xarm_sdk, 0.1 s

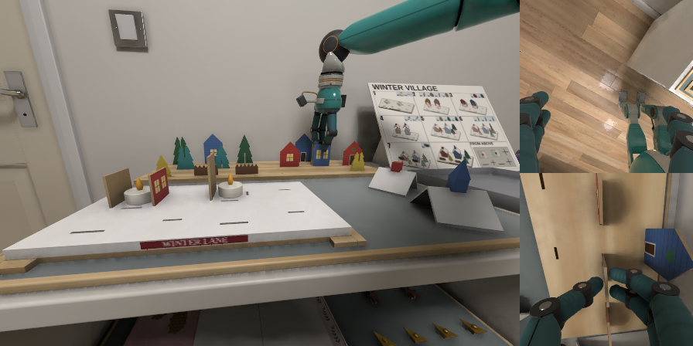R 483 -485 80, 7 -4 -100, 88 -47 8, 6, tips 0 -12 145, 12 11 146, -12 11 147. L 423 303 211, 0 0 -100, 0 -100 0, 126, tips 0 75 145, 12 -74 147, -12 -74 147. Base. Head -34 14. Camera 168 -53 126, 80 -55 -25, -57 -82 0
right.set_servo_cartesian([483.2, -485.0, 79.8, 175.3, 0.0, 61.7])
right.set_gripper_position(41)
right.move_thumb(0.0, -12.2, 145.2)
right.move_index(11.5, 11.4, 146.4)
right.move_middle(-11.5, 10.7, 146.6)
left.set_servo_cartesian([422.9, 303.2, 210.6, -179.8, 0.3, 0.0])
left.set_gripper_position(850)
left.move_thumb(0.0, 75.1, 145.4)
left.move_index(11.5, -74.1, 146.5)
left.move_middle(-11.5, -74.1, 146.5)
base.move(0.0, 0.0, 0.0)
head.move(-34.4, 14.2)

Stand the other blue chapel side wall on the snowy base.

right.set_servo_cartesian([483.3, -485.0, 79.9, 175.3, 0.0, 61.7])
right.set_gripper_position(0)
right.move_thumb(0.0, -8.2, 145.2)
right.move_index(11.5, 6.5, 146.4)
right.move_middle(-11.5, 5.8, 146.6)
base.move(-0.1, -0.1, 0.0)
